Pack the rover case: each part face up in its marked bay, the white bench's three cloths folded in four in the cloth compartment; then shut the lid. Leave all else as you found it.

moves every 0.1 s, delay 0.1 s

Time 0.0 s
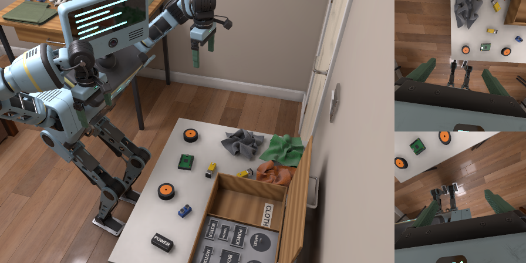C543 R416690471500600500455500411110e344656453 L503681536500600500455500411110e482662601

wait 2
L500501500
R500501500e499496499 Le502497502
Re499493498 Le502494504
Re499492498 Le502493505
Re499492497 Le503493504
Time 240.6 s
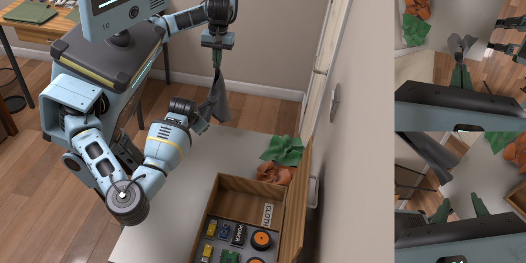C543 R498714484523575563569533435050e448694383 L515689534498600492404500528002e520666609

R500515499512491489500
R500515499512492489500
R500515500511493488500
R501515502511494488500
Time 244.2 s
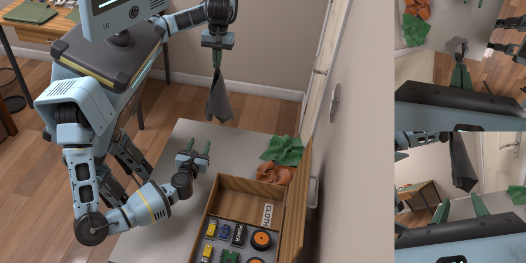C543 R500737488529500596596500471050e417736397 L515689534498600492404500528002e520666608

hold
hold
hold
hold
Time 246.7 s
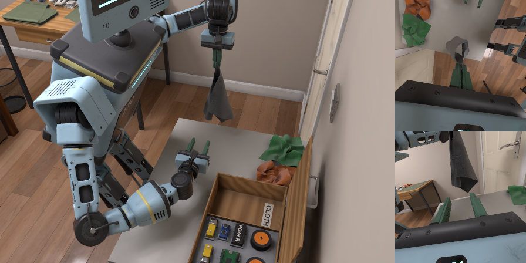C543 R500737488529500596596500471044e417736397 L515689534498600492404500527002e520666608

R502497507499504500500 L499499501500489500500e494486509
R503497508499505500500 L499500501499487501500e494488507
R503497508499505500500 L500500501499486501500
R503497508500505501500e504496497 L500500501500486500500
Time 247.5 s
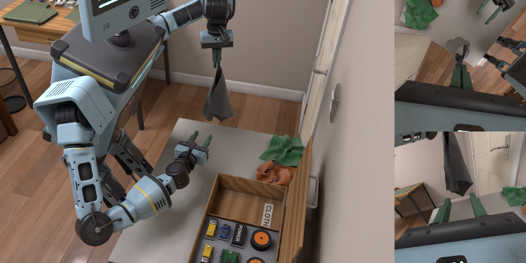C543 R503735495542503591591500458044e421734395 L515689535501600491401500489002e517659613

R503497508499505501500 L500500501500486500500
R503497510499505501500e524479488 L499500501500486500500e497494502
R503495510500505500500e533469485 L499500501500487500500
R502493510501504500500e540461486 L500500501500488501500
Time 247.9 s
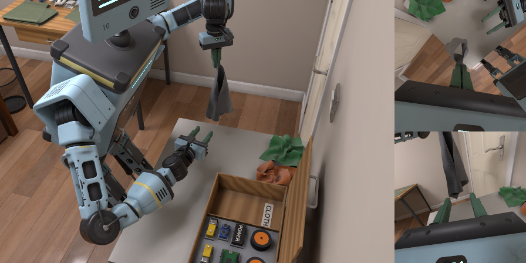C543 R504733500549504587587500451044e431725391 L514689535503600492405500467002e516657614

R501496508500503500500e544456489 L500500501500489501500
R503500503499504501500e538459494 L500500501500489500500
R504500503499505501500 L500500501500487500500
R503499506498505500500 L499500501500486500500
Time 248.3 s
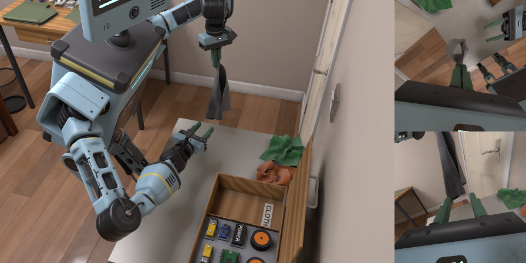C543 R505732502555504584584501445044e446709388 L515689536504600492413500451002e515656614

R502498508498505501500 L499500501500486500500
R503497509499505501500 L500499501500487500500
R503497509499505500500 L500500501500487500500
R503497508499505500500 L500500501500486500500
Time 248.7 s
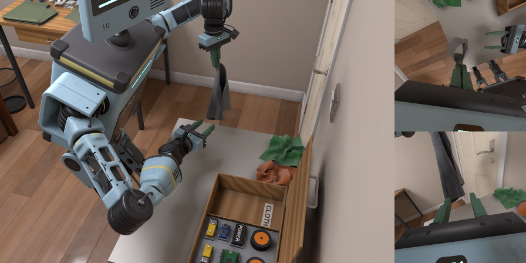C543 R507731506561506579579500439044e454707391 L514689536505600494425500434002e515655614

R503497508499505501500e517494510 L499500502500486500500
R503497508499505501500e518493511 L499500502500486500500
R503497508499505500500e515496512 L500500501500486500500
R503497508499505500500 L500500501500487500500
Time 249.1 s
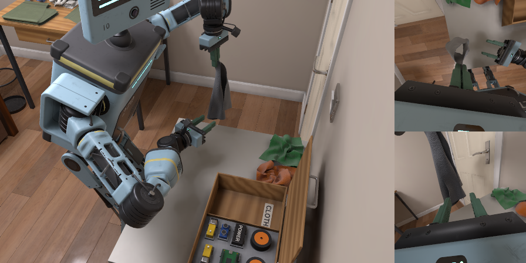C543 R508729510567508574574500433044e461704396 L514689537507600495441500419002e515654614

R502497508499505501500 L499500501499488500500
R502498506500504501500 L499500501499489500500
R502498504500503500500 L500500501500492500500
R501499502 L500500500501496500500
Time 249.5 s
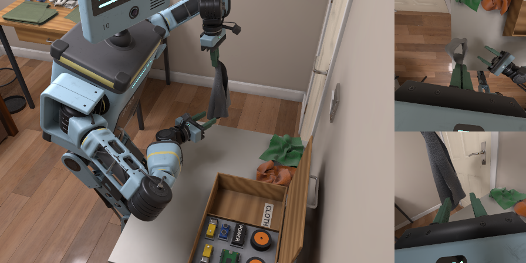C543 R509728513572509569570500428044e465705400 L514689537508600496456499410002e514653614

hold
R500500500
hold
hold
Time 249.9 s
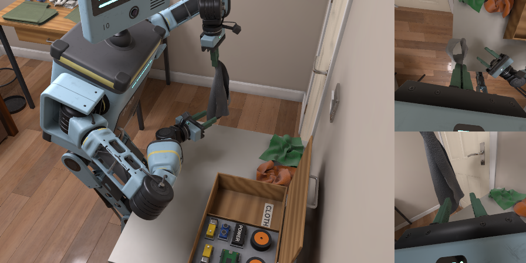C543 R509728513572509569569500428044e465705400 L514689537508600497458500409002e514653614

hold
hold
hold
hold
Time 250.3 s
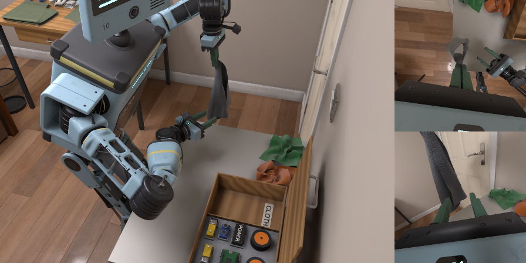C543 R509728513572509569569500428044e465705400 L514689537508600497458500409002e514653614

hold
hold
hold
hold
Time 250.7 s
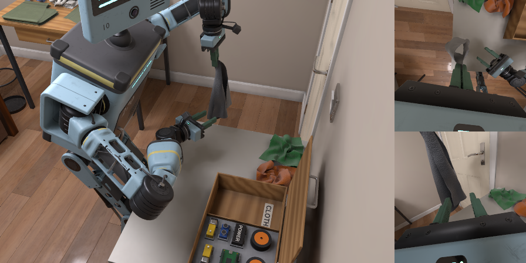C543 R509728513572509569569500428044e465705400 L514689537508600497458500409002e514653614

hold
hold
hold
hold
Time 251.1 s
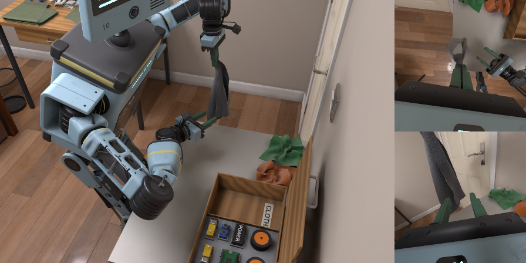C543 R509728513572509569569500428044e465705400 L514689537508600497458500409002e514653614

hold
hold
hold
hold
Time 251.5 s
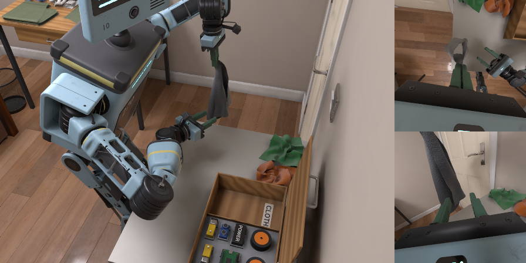C543 R509728513572509569569500428044e465705400 L514689537508600497458500409002e514653614

hold
hold
hold
hold
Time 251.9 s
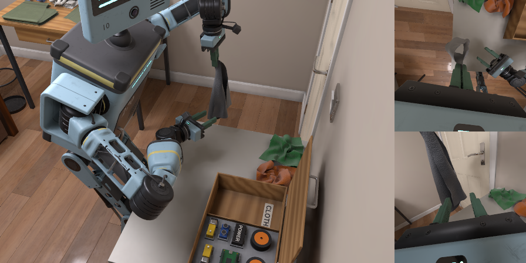C543 R509728513572509569569500428044e465705400 L514689537508600497458500409002e514653614

hold
hold
hold
hold
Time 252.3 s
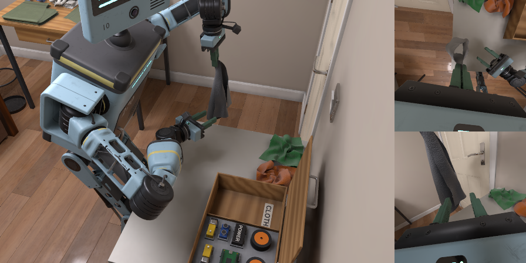C543 R509728513572509569569500428044e465705400 L514689537508600497458500409002e514653614

hold
hold
hold
hold
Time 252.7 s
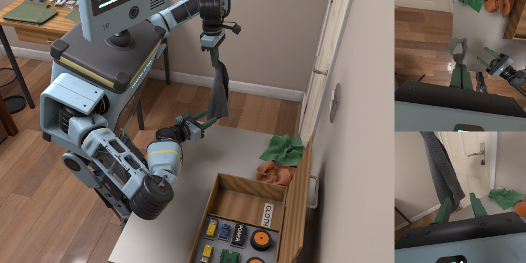C543 R509728513572509569569500428044e465705400 L514689537508600497458500409002e514653614

hold
hold
hold
hold
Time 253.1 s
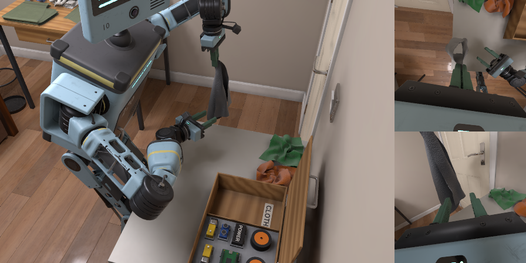C543 R509728513572509569569500428044e465705400 L514689537508600497458500409002e514653614

hold
hold
hold
hold
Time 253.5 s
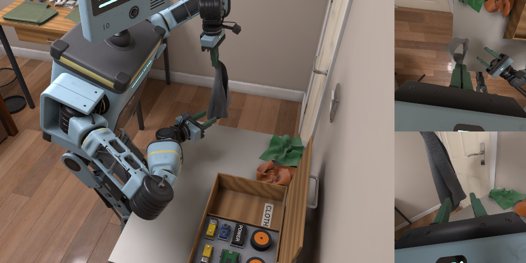C543 R509728513572509569569500428044e465705400 L514689537508600497458500409002e514653614

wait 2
R501500500500499500492
R503500500500496500500
R506500500501493500500
R508500500501490499500
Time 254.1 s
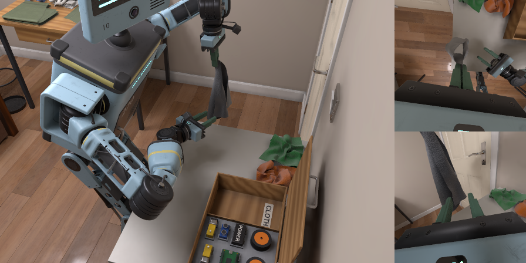C543 R510728513569508572572500431036e464704399 L514689537508600497458500409002e514653614

R509500499501488499500
R509500499501487500500
R509501499501487500500
R509501499501487499500
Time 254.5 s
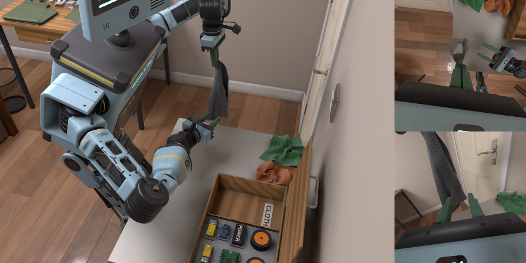C543 R514728513555507583583500445036e460705396 L514689537508600497458500409002e514653614

R508501499500488500500
R507502499500490500500e473549511
R508502498500490500500e475549519
R508502498501489500500e484538522
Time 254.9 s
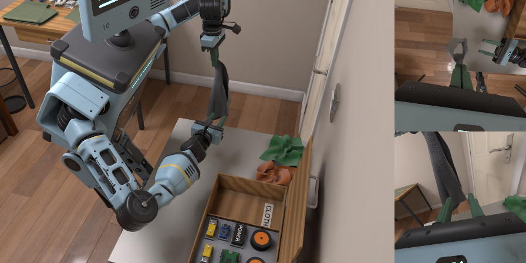C543 R518729512540506591592501460036e449724400 L514689537508600497458500409002e514653614

R509501498501488499500e496524521
R509501498501487499500e505513518
R509500498501488500500
R508500498501488500500
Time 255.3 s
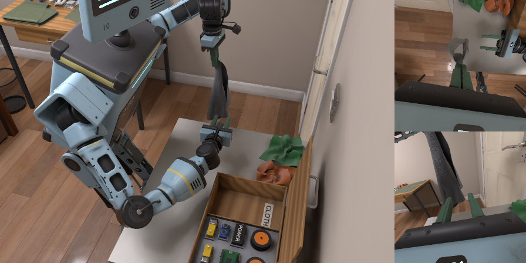C543 R522729511522505597597500478036e451731408 L514689537508600497458500409002e515653614

R506500499501490500500
R505500499500493500500
R503500499500496500500
hold
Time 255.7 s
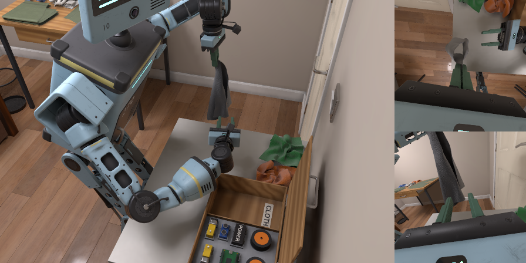C543 R524729510509504600600500491036e455731412 L514689537508600497458500409002e515653614

hold
hold
hold
hold
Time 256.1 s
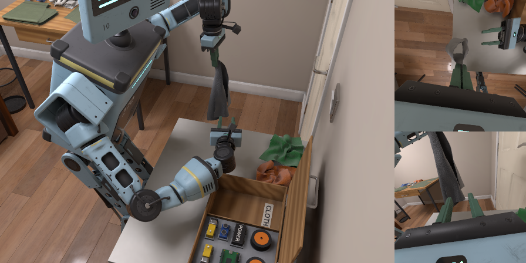C543 R524729510509504600600500491036e455731413 L514689537508600497458500409002e515653614

hold
R500501501500500500494 L500500501500498500500
R500501502500501500500 L500500501500496500500
R499502502 L500500501500493500500
R499502503500502500500 L500500501500491500500
R499503504499502500500 L500500501500490500500e497494503
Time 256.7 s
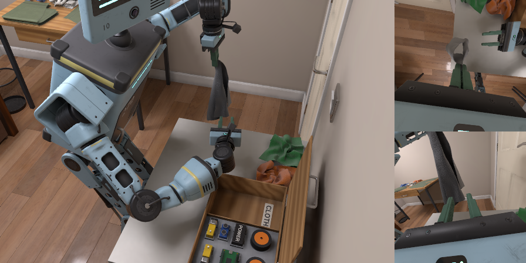C543 R524730511510504599600500490030e454732413 L514689538508600497465500406002e514653614

R499503504499502500500 L499499501499489500500
R499502504 L499499502499489500500
R498503504500502500500 L500500502500489501500
R499503504500502500500 L500500502500489501500
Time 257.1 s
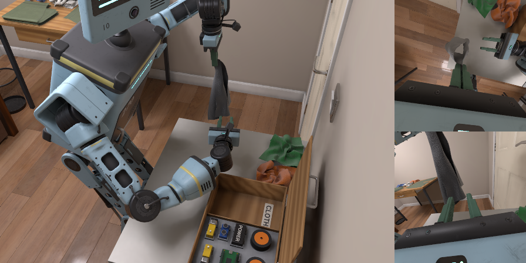C543 R524731513513504599599500487030e454732413 L514689538508600498481499402002e513651615

R499503504500502500500 L500500501500489500500
R499502504500502500500 L499500501500489500500
R499503504499502500500 L499500502500489500500
R499503504499502500500 L500500502500489500500
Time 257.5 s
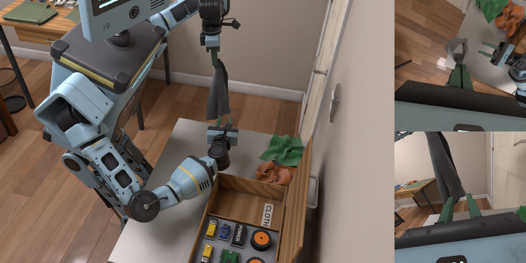C543 R523732514516505599599500484030e453733413 L513689539508600499498499400002e513650615

R499503504500502500500 L500500502500489500500
R499503504500502500500 L499500501500489500500
R499502504500502500500 L499500501500489500500
R499503504500502500500 L499500502500489500500
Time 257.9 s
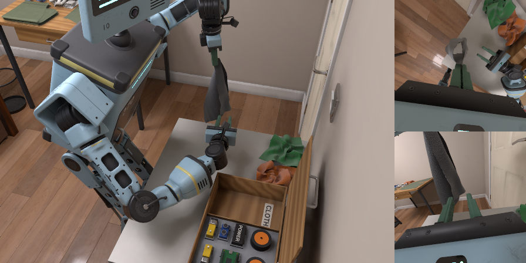C543 R523734516519505598598500481030e452734414 L513689540508600501515500401002e513649615

R499503504499502500500 L500500502500489500500
R499503504499502500500 L500500502500489500500
R500503503500502500500 L499500501500489501500
R499503504500502500500 L499500501500489501500
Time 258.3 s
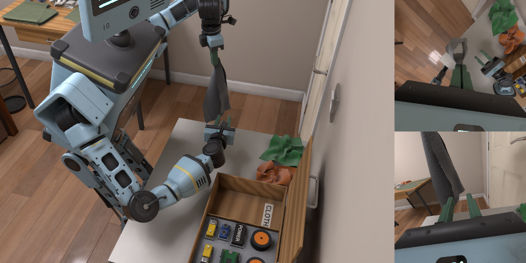C543 R523735518522506597598500478030e452734414 L513689541508600502532500405002e512649615

R499502504500502500500 L500500502500488500500
R498503504500502500500 L500500502500488500500
R498503504499502500500 L499499501500489500500
R499502504499502500500 L499499501500489500500
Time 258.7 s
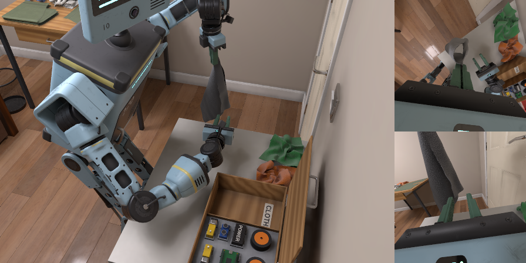C543 R522736520525506597597500475030e451735414 L513689541507600504548500412002e512648615

R500502504500502500500 L500500502500489500500
R499503504500502500500 L500501502500490500500e497495501
R499503503500502500500e502498498 L499500501500491500500
R499502502e502497498 L499499501500493500500
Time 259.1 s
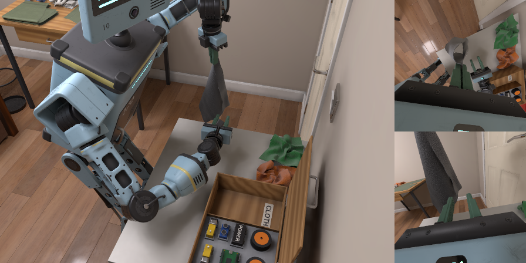C543 R522737522528507596596500472030e452735414 L513689542506600505562500421002e511646615

Re501499500 L500500501500495500500
R501500501
R500501501
R500500500499501500500
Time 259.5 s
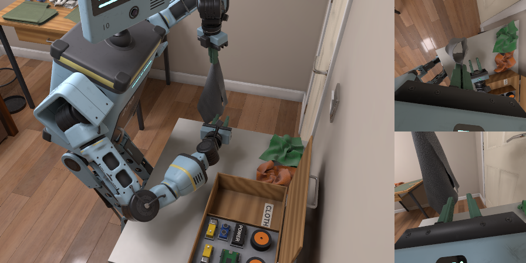C543 R522738522528507596596500472030e452734414 L512689542506600505566500425002e511646615

hold
R500499500500500500500
hold
hold
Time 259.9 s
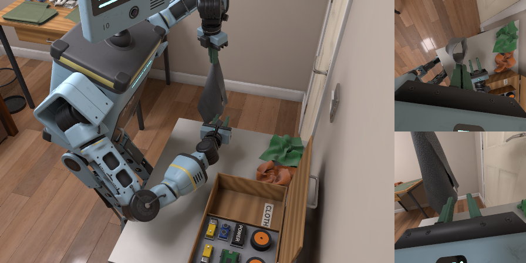C543 R522738522529507595596500471030e452734414 L512689542506600505566500425002e511646615

hold
hold
hold
hold
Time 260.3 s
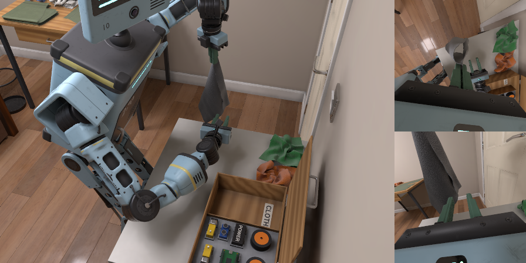C543 R522738522529507595596500471030e452734414 L512689542506600505566500425002e511646615

hold
hold
hold
hold
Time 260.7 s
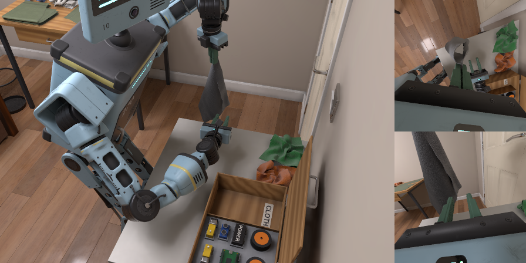C543 R522738522529507595596500471030e452734414 L512689542506600505566500425002e511646615

hold
hold
hold
hold
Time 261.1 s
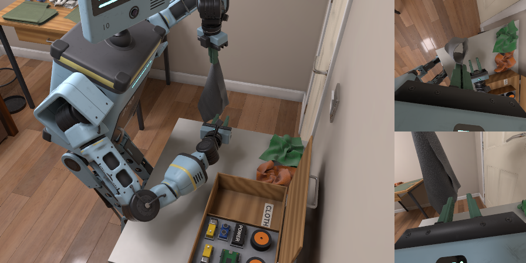C543 R522738522529507595596500471030e452734414 L512689542506600505566500425002e511646615

hold
hold
hold
hold
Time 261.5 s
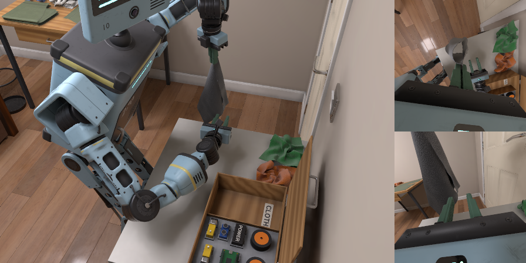C543 R522738522529507595596500471030e452734414 L512689542506600505566500425002e511646615

hold
hold
hold
hold
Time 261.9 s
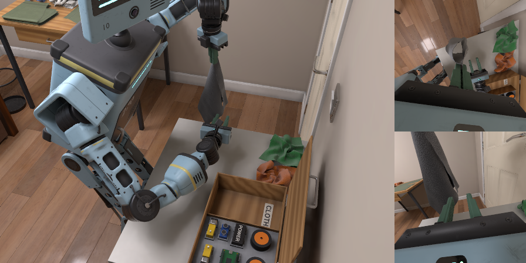C543 R522738522529507595596500471030e452734414 L512689542506600505566500425002e511646615

hold
hold
hold
hold
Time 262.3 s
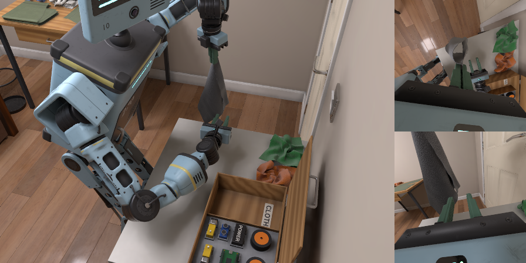C543 R522738522529507595596500471030e452734414 L512689542506600505566500425002e511646615

hold
hold
hold
hold
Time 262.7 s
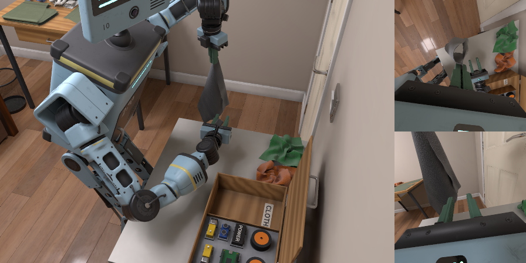C543 R522738522529507595596500471030e452734414 L512689542506600505566500425002e511646615

hold
R500501503500500500490
R500501507500501500500
R501502512
R501502515501502500500
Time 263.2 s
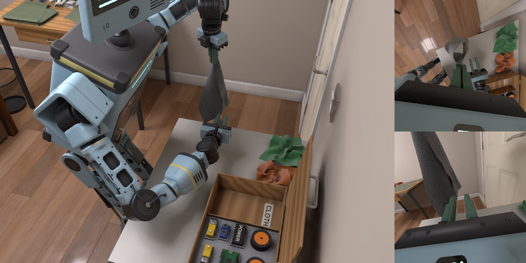C543 R522738524530507595595500470020e453734415 L512689542506600505566500425002e511646615

R502502516
R502502516500501500500
R503501514
R503501511
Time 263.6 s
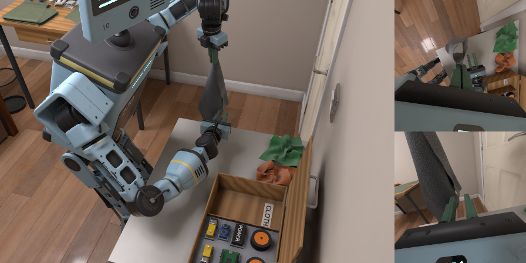C543 R522739531531506595595500469020e455735419 L512689542506600505566500425002e511646615

R503501511
R503501510
R503501510
R503501509
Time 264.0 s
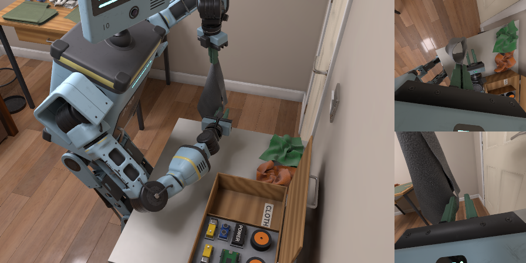C543 R524739536531506595595500468020e458735424 L512689542506600505566500425002e511646615

R502501507
R501500505
R501500502
hold
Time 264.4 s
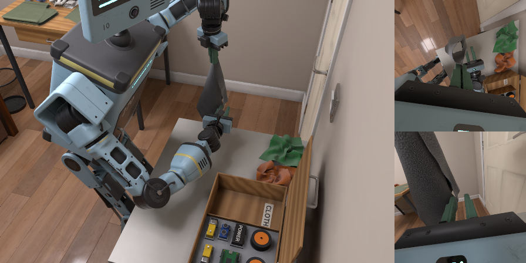C543 R525739539531507595595500468020e459735426 L512689542506600505566500425002e511646615

hold
hold
hold
hold
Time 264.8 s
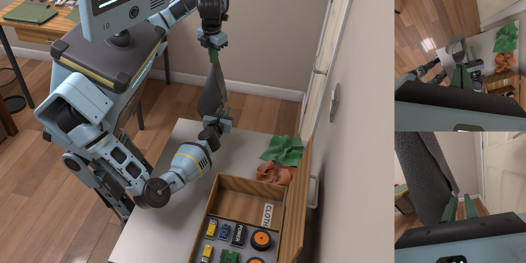C543 R525739539532507595595500468020e459735426 L512689542506600505566500425002e511646615

hold
hold
hold
hold
hold
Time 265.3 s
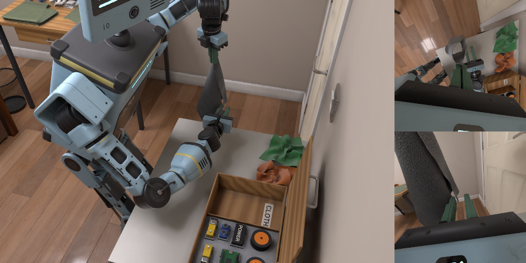C543 R525739539532507595595500468020e459735426 L512689542506600505566500425002e511646615

hold
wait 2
R500502500500500500497
R501503500500500500494
R501503500
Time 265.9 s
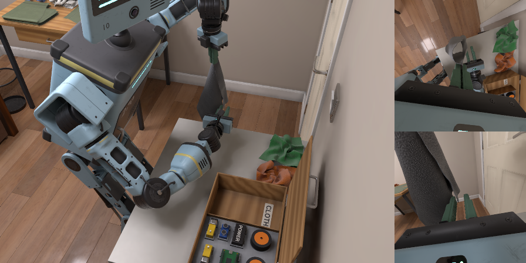C543 R525740539532507595595500468014e459736427 L512689542506600505566500425002e511646615

R501502500
R501501501
hold
R501500501
